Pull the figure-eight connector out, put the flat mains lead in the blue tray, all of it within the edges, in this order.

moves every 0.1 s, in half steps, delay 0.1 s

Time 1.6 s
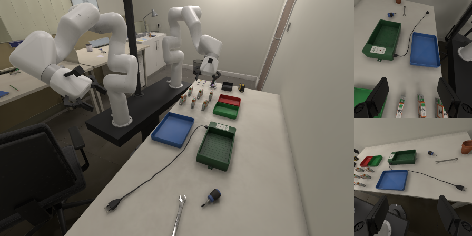C536 R431581386584554493478523405089e419526485 L547600482469563429406486530089e506521600

hold
R506504503 L505500508504498496500
R517508509500500502496 L512500519507496491500
R540518519501500506500 L526502540516492482500
R563528528499502510495 L542504565530488473500
R582538539499502512500 L554502582537484465500
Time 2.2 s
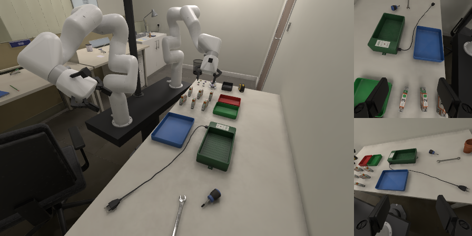C536 R435582387583555494477523405085e420527488 L550601486475569432404491526089e504521603

R590544544497504514496 L560500591540480458500
R598548545497504516500e528564586 L561504593542480458500
R599548547497502516496e523570580 L558502591541482460500
R598550545499502514500e509574574 L549502574535486467500
R597550548499504514497e492576569 L531500551526490476500
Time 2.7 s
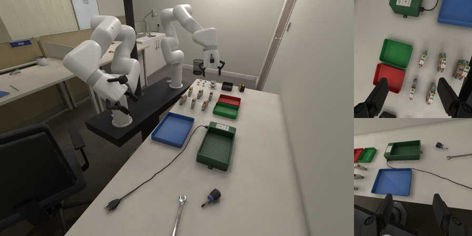C536 R460595399575566491473518406075e426541508 L566601510513591461403519512089e490524611

R599548547497504514500e479574560 L519502528515494487500
R596546546497504514496e470564547
R597548548497502514500e465546531
R597548548497502514496e465528517
R596544546497502512500e476510506
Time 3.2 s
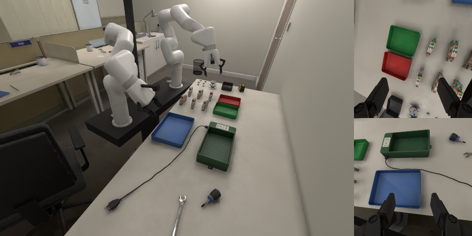C536 R485607411564576489468513406066e421557521 L569601515522593470404526510089e486525610

R598544545497502512497e492496497
R601546549499502512500e509486493
R601546549499502514496e525486492
R603546549499502514500e539486490
R601546549497502514497e549492492
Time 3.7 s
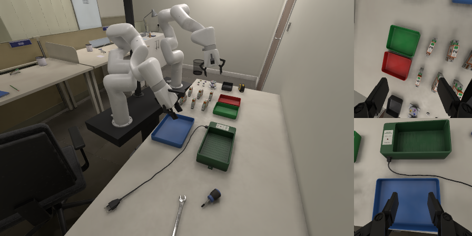C536 R510619423554583486464508407057e421555521 L569601515522593470404526510089e486525610

R603546551499502512500e558500493
R603546551499502512497e564510496
R597546548499502512500e564516496
R588540544499500512500e560522497
R571530534499500510500
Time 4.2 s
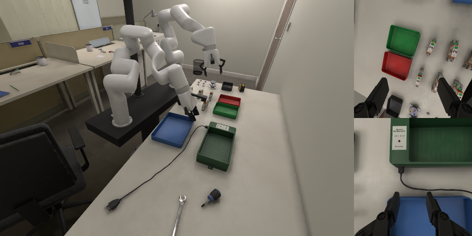C536 R534631435543589484461502408051e436556519 L569601515522593470404526510089e486525610

R550520526499500506500
R525510514
R510504505500500500500
hold
R502500502
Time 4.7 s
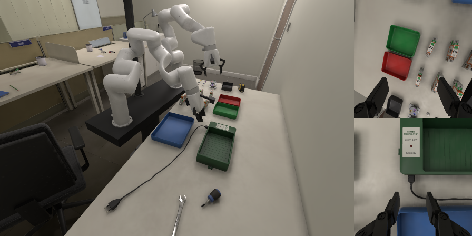C536 R543635439539591483461500408051e444560519 L569601515522593470404526510089e486525610

hold
R502502500500500500496
R506512497
R512524497500500500492
R518540496
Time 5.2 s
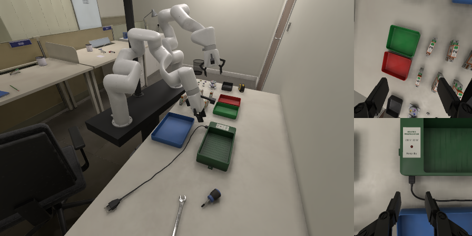C536 R544637439539591483461500408045e445560519 L569601515522593470404526510089e486525610

R524550494500500500496
R521550492
R517540492500500498497
R514530495
R512524497500500500500
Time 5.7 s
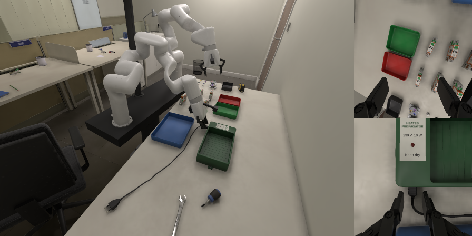C536 R549647438539591483461500408036e453564517 L569601515522593470404526510089e486525610

R506514499
hold
hold
R500498500500500500464
hold
hold
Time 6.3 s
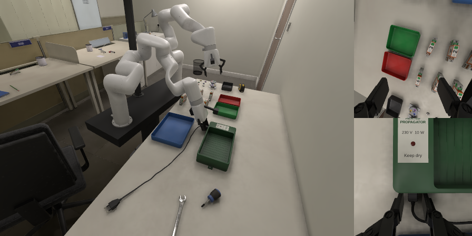C536 R550651437539591483461500408036e455566516 L569601515522593470404526510089e486525610

hold
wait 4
R496502502
R492504503502500502500
R488506505
R485508507502500504500
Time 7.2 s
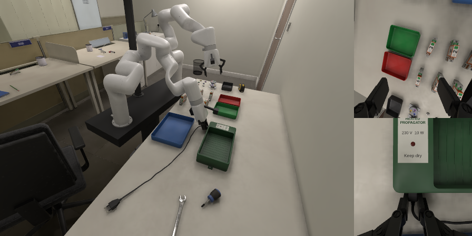C536 R550651437539591484461500408017e455566516 L569601515522593470404526510089e486525610

R483510508
R479512510501498506500
R473510512
R467510515e481500512
R463506515502500504500
R469498513500500500500
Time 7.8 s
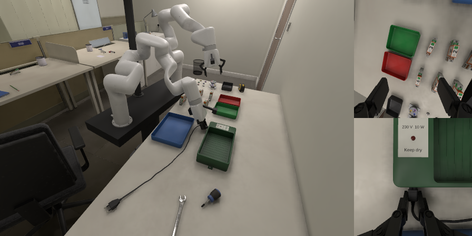C536 R547651438538591484461500408017e453565518 L569601515522593470404526510089e486525610

R482476506
R485462507500500498500
R492438503
R492424503
R498432502
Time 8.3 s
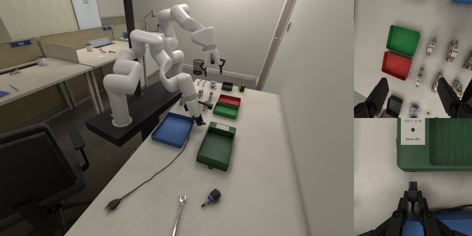C536 R542644441539591484461500408017e445561519 L569601515522593470404526510089e486525610

R498454500
R500478500
R502490500
hold
hold
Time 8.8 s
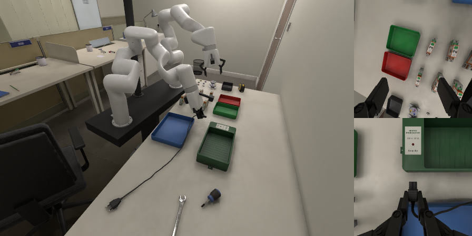C536 R542633441539591484461500408017e441558519 L569601515522593470404526510089e486525610

hold
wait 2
R490494505500498500500
R477486512500494500500e470498507
R454472522500488502500e443492509
R435464532500482502500e417488510
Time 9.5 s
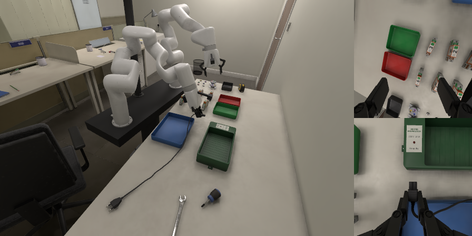C536 R539631442539591485464500407017e438557519 L569601515522593470404526510089e486525610

R413466538502478504500e396488507
R401484541503474508500e390498504
R399514539503474512500e400504499
R407546532503476514500e421504493
R433574516503482516500e473492492
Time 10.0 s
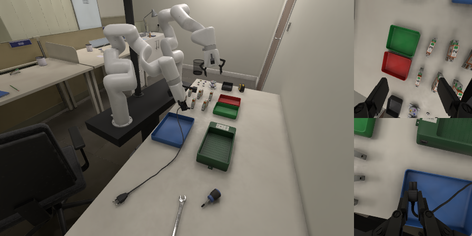C536 R516628452537593494484500401017e413556521 L569601515522593470404526510089e486525610

R464588505503488516500e523482492
R488582497501496514500e552482495
R498568496501500510500e554488497 L500500502
R502550498501500506500e542494498
R500536500e528500499
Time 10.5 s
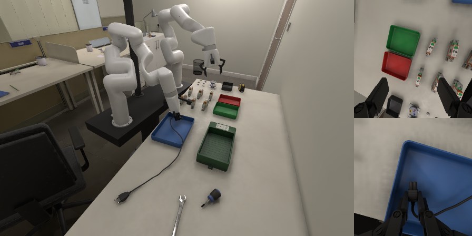C536 R509646453527596497490500400017e417553519 L569601515522593470404526510089e486525610

R500518500
hold
hold
hold
R500500500500500500514
hold
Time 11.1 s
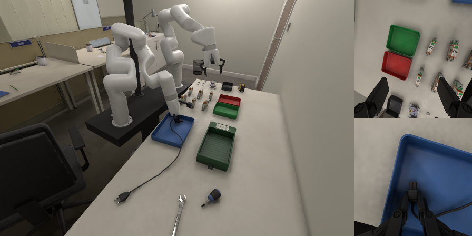C536 R509651453526597498491500400017e421553519 L569601515522593470404526510089e486525610

hold
hold
R500494500
R500482500
R500458498
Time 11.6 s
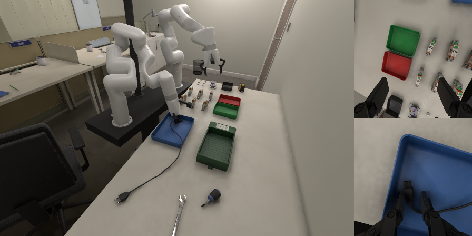C536 R509651453526597498491500400031e421553519 L569601515522593470404526510089e486525610

R500430496500502500500e462502499
R490418477500512500504e462512505
R477422448498530498500e479520512
R464438417498546498507e501524516
R459456403498554496500e524524516
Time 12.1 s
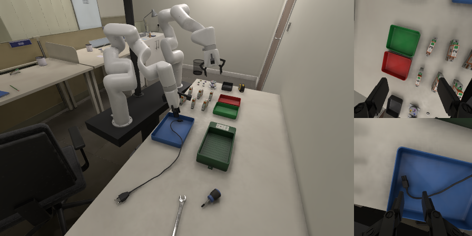C536 R508636449526596496485500401035e413555520 L569601515522593470404526510089e486525610

R454468394496560496506e542522516
R454472394496560496500e553518511
R454472392496560496506e567512506
R452476390496562496500e578506497
R454478392494560497505e587502488
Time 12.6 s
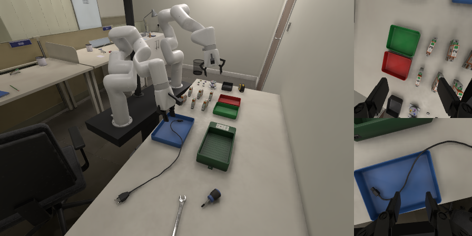C536 R497626424524595480440499420049e424560523 L569601515522593470404526510089e486525610

R454484392494560497500e592498478
R452490390496562496504e601492465
R450496392496562498500e604490452
R452500394496560498500e603490439
R452506392496560498500e602490427
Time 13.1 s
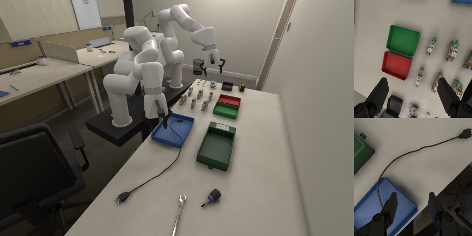C536 R484621393510594466405499469060e449558516 L569601515522593470404526510089e486525610

R452512394498560498500e601492413
R452516394498560500500e594500403
R452522396498560500500e589506394
R454526396498560500500e578514389
R454528396498560500500e571524379
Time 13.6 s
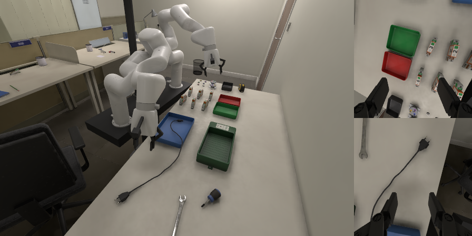C536 R472624368493593464401500517060e474557493 L569601515522593470404526510089e486525610

R454530396498560500500e561532374
R457528401498556500500e545536377
R460526409498550500500e532536385
R467522427500540500500
R477516450500528500500
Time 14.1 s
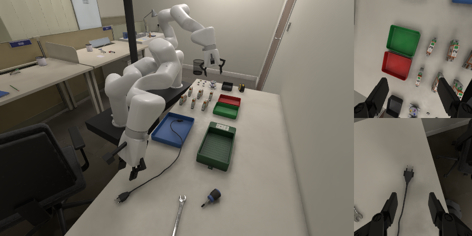C536 R460631340475593473426500567060e488564461 L569601515522593470404526510089e486525610

R492508473498516500500
R499502490
hold
hold
R500500500
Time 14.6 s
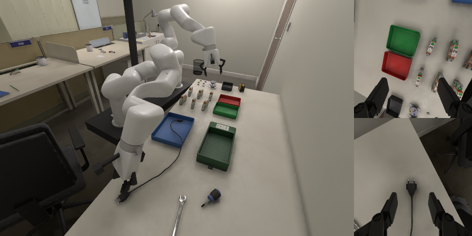C536 R457634332471593476437500577060e489567452 L569601515522593470404526510089e486525610

R500502500 L500500500
R500514500
R502528498500498500500
R501548494
R499558492500496500496
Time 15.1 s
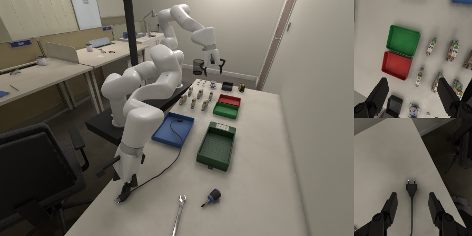C536 R457637332471593476436500577060e490568451 L569601515522593470404526510089e486525610

R497562492
R493550491500498500494
R491538491
R491530493
R496516496
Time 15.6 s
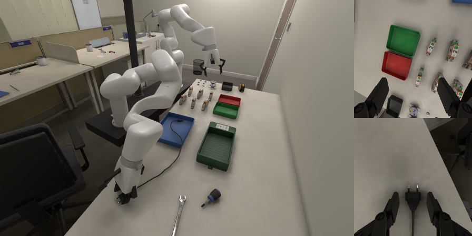C536 R455650330471593476435499576054e491572447 L569601515522593470404526510089e486525610

hold
hold
R498500500500500500460
R500500500500500500460
R500500500500500500460
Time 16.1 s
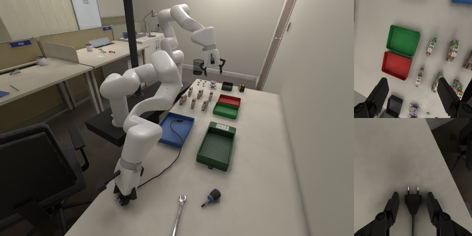C536 R455652330471593476435499576054e491573446 L569601515522593470404526510089e486525610

R500500500500500500460
R500500500500500500467
hold
hold
hold
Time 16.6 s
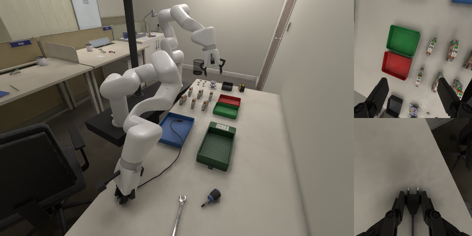C536 R455652330471593476435499576033e491573446 L569601515522593470404526510089e486525610

R500488504500498500500
R501470508500494500500
R503440516498488498500
R506420524500484500500e492464545
R507400530500480500500e487458553
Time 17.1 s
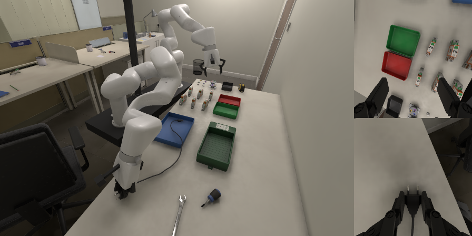C536 R455644332473593473430500572033e490569449 L569601515522593470404526510089e486525610

R507392534502478500500e481454556
R508388539502476500500
R512388543500472500500
R513392551500468502500
R511392559500462502500e463466578
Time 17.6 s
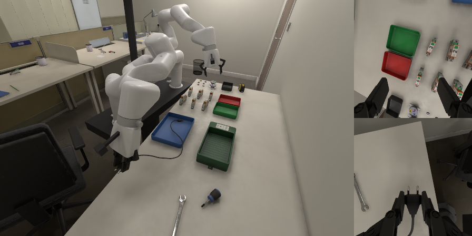C536 R457619340479593468418501557033e484558465 L569601515522593470404526510089e486525610

R516394569500454500500e458472586
R519396577500448500500e450478589
R522400584500444500500e444482591
R524404590500440500500e438490588
R524408592500440500500e435494580
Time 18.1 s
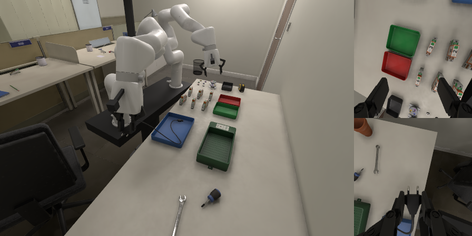C536 R462592358494592461402501518033e472551488 L569601515522593470404526510089e486525610

R525406594500438500500e434496572
R527408594498438500500e433496560
R526414592498438500500e432494550
R530426592500436500500e434494542
R534438589500436500500e433492534
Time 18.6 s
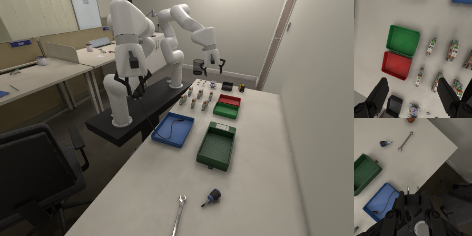C536 R468567385518591462409501459033e456551506 L569601515522593470404526510089e486525610

R538458587500434498500e430494530
R542470589498430496500e426496529
R548488590497426494500e426498527
R554504590497424494500e426498521
R556520589499422494500e427498515
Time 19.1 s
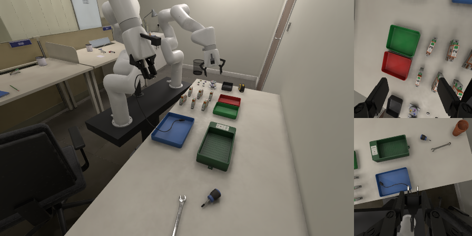C536 R479559407539589477449501414033e438550514 L569601515522593470404526510089e486525610

R556530589499422494500e430496508
R556542589499422494500e432492500
R556548587499424492500e437488494
R556560589501424494500e442482485
R554566590503424494500e452474476
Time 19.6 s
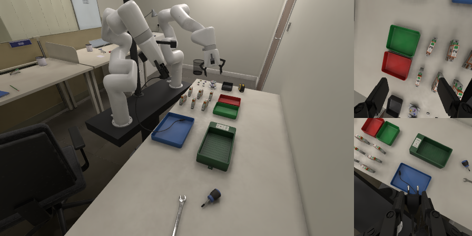C536 R493569430549587508515500401033e420549516 L569601515522593470404526510089e486525610

R554574590504424496500e461468467
R552580588503426494500e470462460
R548584590502430496500e482462457
R546586588502436496500e494462456
R542584585502442496500e504462455
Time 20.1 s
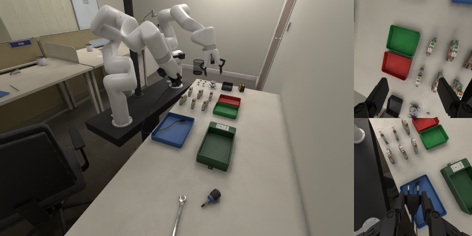C536 R506589453537585539572501431033e411541507 L569601515522593470404526510089e486525610

R537582579504450496500e514464455
R535576575502456498500e520468456
R533578577502460498500e528468453
R533578575502462498500e538468448
R528580570502464498500e547468438
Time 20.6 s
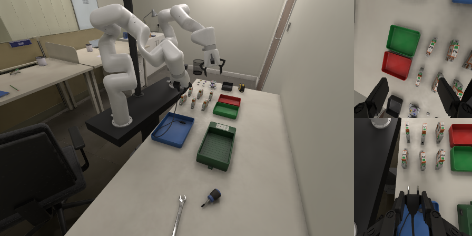C536 R515610474518583553595501468033e415531495 L569601515522593470404526510089e486525610

R518582543500462498500e557466423
R503580514498460498500e560470406
R488568477498464498500e552478407
R477556450496470498500
R468548433496472498500
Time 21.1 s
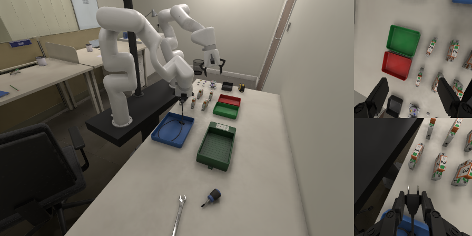C536 R516629479499582557600500501033e429523473 L569601515522593470404526510089e486525610

R466546433494470499500
R468540437492466499500
R469536445490462497500
R471532444488456495500
R472532452484454495500
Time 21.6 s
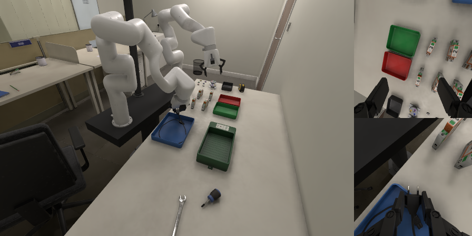C536 R508640463485586550595499531033e434522449 L569601515522593470404526510089e486525610

R478536456483458493500
R483538465483464493500
R488536475485472493500
R492530483489480493500
R497518490493490495500
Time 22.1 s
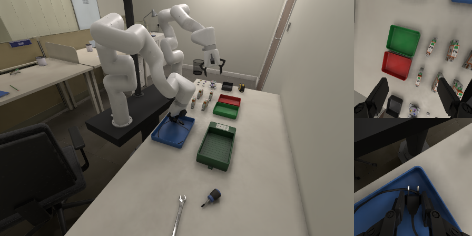C536 R503649454476592532580500560033e436524440 L569601515522593470404526510089e486525610

hold
hold
hold
R500500500500500500513
hold
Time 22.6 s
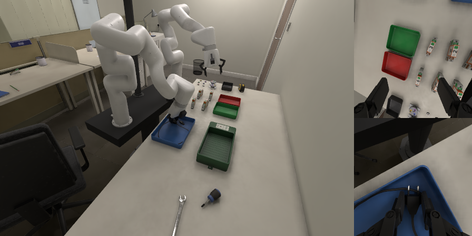C536 R503651453477593529578500562033e436524440 L569601515522593470404526510089e486525610

hold
hold
R500494500
R500482500
R500462498
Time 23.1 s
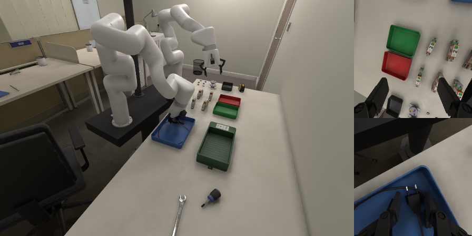C536 R503650453477593529578500562046e436524440 L569601515522593470404526510089e486525610

R502440498
R505420493496508500510
R511406487494518499500
R516404480491526495520
R522412476489530493500e478520590
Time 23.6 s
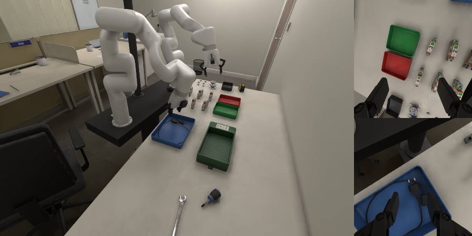C536 R504631451481594527583500556060e431523470 L569601515522593470404526510089e486525610

R520428480490528495505e485518562
R515452487494520497500
R505474490498512498500
R502490496
hold
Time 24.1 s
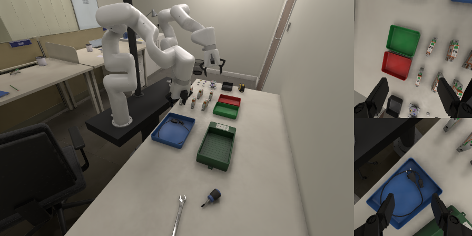C536 R508618447490597524592500540070e427526485 L569601515522593470404526510089e486525610

hold
hold
hold
hold
hold
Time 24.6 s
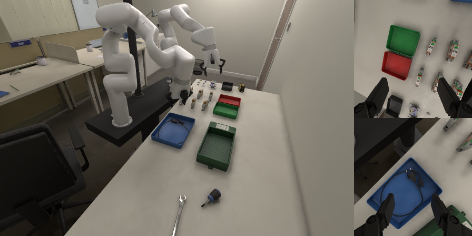C536 R508618447490597524592500540070e427526485 L569601515522593470404526510089e486525610

hold
hold
hold
hold
hold
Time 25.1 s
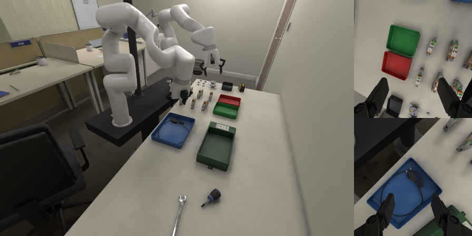C536 R508618447490597524592500540070e427526485 L569601515522593470404526510089e486525610

done
